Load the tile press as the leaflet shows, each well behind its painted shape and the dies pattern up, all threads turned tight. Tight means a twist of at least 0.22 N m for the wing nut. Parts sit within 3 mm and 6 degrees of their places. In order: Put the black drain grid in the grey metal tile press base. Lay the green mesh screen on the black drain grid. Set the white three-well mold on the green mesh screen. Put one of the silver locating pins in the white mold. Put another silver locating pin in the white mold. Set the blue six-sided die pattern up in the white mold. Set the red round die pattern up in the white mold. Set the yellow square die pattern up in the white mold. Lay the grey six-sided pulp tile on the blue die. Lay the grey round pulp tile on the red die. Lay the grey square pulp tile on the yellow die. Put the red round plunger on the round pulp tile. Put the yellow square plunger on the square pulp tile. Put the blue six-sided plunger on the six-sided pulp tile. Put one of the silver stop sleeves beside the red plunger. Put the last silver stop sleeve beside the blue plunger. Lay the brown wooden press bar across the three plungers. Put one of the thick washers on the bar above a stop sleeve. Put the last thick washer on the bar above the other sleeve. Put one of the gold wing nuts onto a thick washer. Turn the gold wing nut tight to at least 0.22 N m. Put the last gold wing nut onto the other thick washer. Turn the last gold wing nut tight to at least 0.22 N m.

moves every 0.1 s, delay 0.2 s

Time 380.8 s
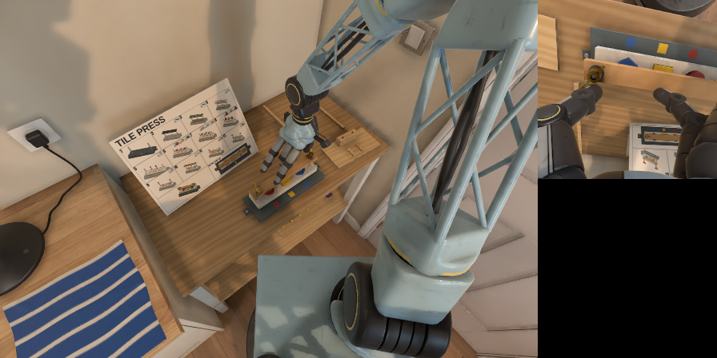C558 R522675384500600500429500430074t500452675i530624657m500549678r470625657e555512324 E501559

R518500480
R506500474t500497501
R495500474
R483500480
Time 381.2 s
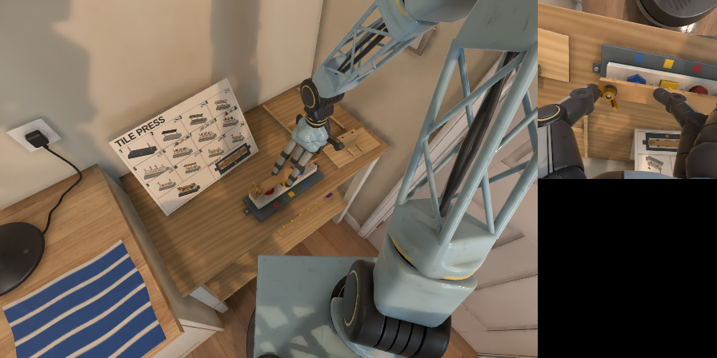C558 R531675380500600501429500430077t500449676i530624657m500549678r470625657e560511322 E501559

R476500489
R474501502t500503499
R477500513t500504499
R485500524t500504499
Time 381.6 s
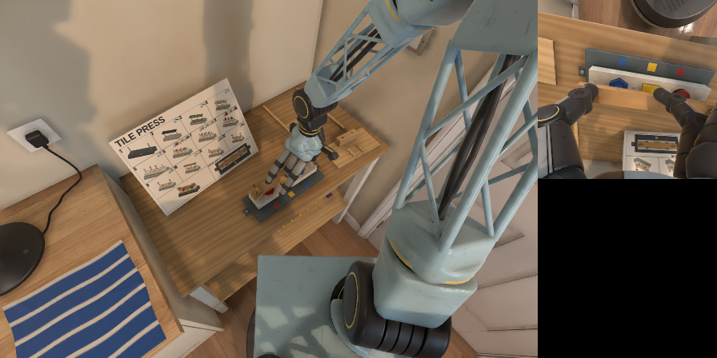C558 R524675373500600501429501430080t500446677i530624657m500549678r470625657e556508318 E501559

R496501528
R511500525
R521500519
R526500507t500497500
